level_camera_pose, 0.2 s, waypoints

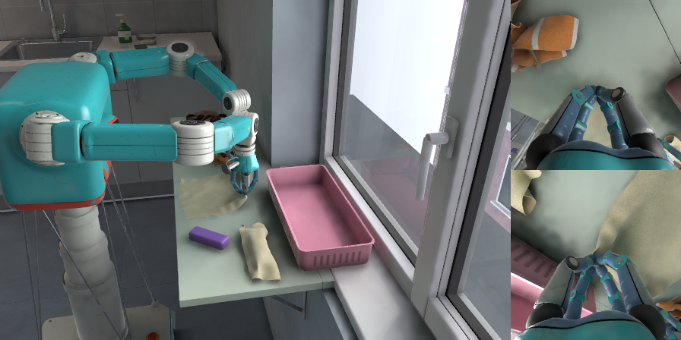R -36 709 1212, -1 100 0, -17 0 98, 1, tips 0 -8 123, 10 0 123, 0 6 121, -5 0 123. L -67 711 1405, -2 100 -1, 98 2 17, 0, tips 0 5 123, 5 0 125, 0 -6 125, -9 0 125. Base. Camera 768, 0 47 88, 100 1 0
R491677553499600500483500598001t500500500i500500500m500500500r500500500 L483678601498600499598502517000t500500500i500500500m500500500r500500500 B500500500

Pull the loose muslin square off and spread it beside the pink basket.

R494680553504600500483501598000t500523484i469500476m500475480r530500474 L486681602503600500598497517000t500477483i467500470m500535471r534500471
